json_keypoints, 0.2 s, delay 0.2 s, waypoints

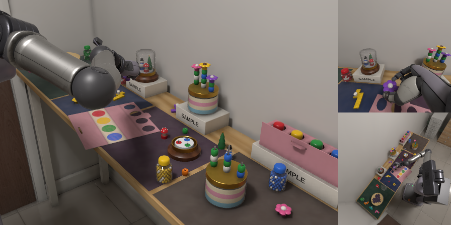R 439 -182 145, 40 57 -72, 82 -57 0, 19, tips 13 18 104, 13 61 105, 6 38 53, -8 36 47. Base. Camera -387 -983 609, 70 53 -47, 60 -80 1
{"arm": {"points": [391.1, -250.2, 230.8, 422.7, -170.4, 144.7, 454.9, -192.6, 144.8], "thumb": [12.7, 18.0, 104.4], "index": [12.9, 61.5, 105.3], "middle": [5.6, 38.0, 52.9], "ring": [-8.3, 35.7, 47.1]}, "base": [0.0, 0.0, 0.000]}

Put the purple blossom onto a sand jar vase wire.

{"arm": {"points": [390.9, -250.2, 230.3, 428.9, -174.8, 144.2, 448.5, -188.3, 144.3], "thumb": [14.0, 34.3, 99.7], "index": [14.8, 44.1, 101.2], "middle": [5.6, 37.2, 52.9], "ring": [-8.2, 34.8, 47.9]}, "base": [2.0, -43.2, -0.240]}
